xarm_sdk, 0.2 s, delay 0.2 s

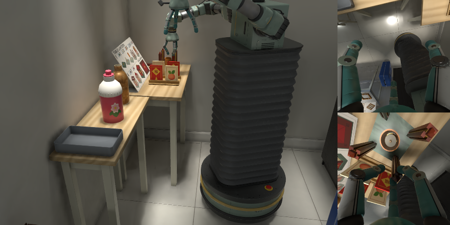R 345 -596 907, 0 0 -100, -94 35 0, 28, tips 0 -31 147, 17 8 150, -15 7 149. L 448 69 1202, 0 0 -100, 0 -100 0, 142, tips 0 82 147, 71 -41 147, -71 -41 147. Base. Camera 762 1429 1465, -17 -88 -45, -98 19 -2
right.set_servo_cartesian([344.6, -596.4, 906.9, 179.9, -0.1, -110.7])
right.set_gripper_position(166)
right.move_thumb(0.0, -30.6, 146.9)
right.move_index(16.7, 7.7, 149.7)
right.move_middle(-15.1, 7.1, 149.4)
left.set_servo_cartesian([448.3, 68.9, 1202.1, -179.9, 0.1, 0.1])
left.set_gripper_position(850)
left.move_thumb(0.0, 82.0, 146.6)
left.move_index(71.1, -41.0, 146.5)
left.move_middle(-71.1, -41.0, 146.5)
base.move(0.0, 0.0, 0.0)

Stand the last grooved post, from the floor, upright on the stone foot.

right.set_servo_cartesian([344.9, -596.3, 896.6, 180.0, -0.1, -110.7])
right.set_gripper_position(77)
right.move_index(10.6, 6.7, 147.7)
right.move_middle(-8.7, 6.4, 147.4)
left.set_servo_cartesian([448.2, 69.0, 1202.2, -179.9, 0.1, 0.1])
